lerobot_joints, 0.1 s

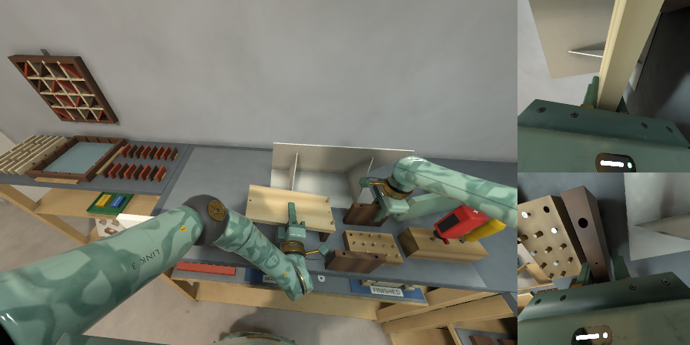R joints 72 51 -89 79 103 -84 -37, 502 -362 75, 0 0 -100, 100 0 0, 28. L joints 68 -18 -140 70 42 -129 84, 477 -69 107, 100 1 0, 0 15 -99, 18. Torso joints 387. Base. Head 5 46. Camera 130 6 625, 70 6 -72, 8 -100 0
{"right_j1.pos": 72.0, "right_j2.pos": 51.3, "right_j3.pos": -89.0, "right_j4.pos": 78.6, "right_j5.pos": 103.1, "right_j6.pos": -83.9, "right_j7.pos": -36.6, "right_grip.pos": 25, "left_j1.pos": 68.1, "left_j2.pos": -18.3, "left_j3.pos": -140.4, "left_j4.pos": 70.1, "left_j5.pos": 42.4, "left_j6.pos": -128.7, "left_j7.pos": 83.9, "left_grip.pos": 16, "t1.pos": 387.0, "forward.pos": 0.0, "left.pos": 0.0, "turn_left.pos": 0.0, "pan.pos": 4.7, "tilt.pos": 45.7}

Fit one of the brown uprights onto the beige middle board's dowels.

{"right_j1.pos": 71.9, "right_j2.pos": 51.4, "right_j3.pos": -89.0, "right_j4.pos": 78.6, "right_j5.pos": 103.1, "right_j6.pos": -83.8, "right_j7.pos": -36.7, "right_grip.pos": 0, "left_j1.pos": 68.1, "left_j2.pos": -18.4, "left_j3.pos": -140.3, "left_j4.pos": 70.1, "left_j5.pos": 42.5, "left_j6.pos": -128.8, "left_j7.pos": 83.7, "left_grip.pos": 0, "t1.pos": 387.1, "forward.pos": 0.0, "left.pos": 0.0, "turn_left.pos": 0.0, "pan.pos": 4.6, "tilt.pos": 45.7}
